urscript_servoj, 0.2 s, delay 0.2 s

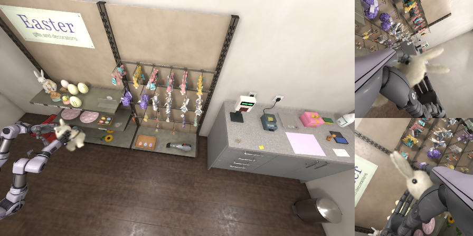R joints 37 -12 103 26 -64 74, 686 -67 299, 37 93 0, 91 -36 -20, 96, tips 14 -5 125, 30 143 97, 5 152 104, -20 145 98, -44 122 86. L joints 48 -11 80 58 -69 58, 687 -37 298, -12 -99 10, -96 14 23, 96, tips 15 13 123, 28 -120 114, 5 -134 117, -15 -94 122, -42 -114 94. Torso joints 474. Base. Camera 705 -1044 1194, 53 27 -80, 52 -86 5
servoj([0.6413, -0.2072, 1.7911, 0.4479, -1.1207, 1.2856]) # right
rq_move(0) # right
set_thumb([0.014, -0.005, 0.125]) # right
set_index([0.030, 0.143, 0.097]) # right
set_middle([0.005, 0.152, 0.104]) # right
set_ring([-0.020, 0.145, 0.098]) # right
set_little([-0.044, 0.122, 0.086]) # right
servoj([0.8337, -0.1836, 1.4047, 1.0060, -1.1984, 1.0124]) # left
rq_move(0) # left
set_thumb([0.015, 0.013, 0.123]) # left
set_index([0.028, -0.120, 0.114]) # left
set_middle([0.005, -0.134, 0.117]) # left
set_ring([-0.015, -0.094, 0.122]) # left
set_little([-0.042, -0.114, 0.094]) # left
set_torso([0.474])
set_base([0.000, 0.000, 0.0000])

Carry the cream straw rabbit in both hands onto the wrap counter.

servoj([0.6432, -0.2059, 1.7881, 0.4558, -1.1203, 1.2832]) # right
set_index([0.031, 0.143, 0.098]) # right
set_middle([0.005, 0.154, 0.102]) # right
set_ring([-0.020, 0.144, 0.097]) # right
servoj([0.8366, -0.1831, 1.3991, 1.0151, -1.1968, 1.0053]) # left
set_thumb([0.015, 0.012, 0.123]) # left
set_index([0.027, -0.119, 0.115]) # left
set_middle([0.005, -0.116, 0.127]) # left
set_ring([-0.015, -0.094, 0.121]) # left
set_little([-0.043, -0.115, 0.093]) # left
set_base([0.002, 0.015, -0.0206])
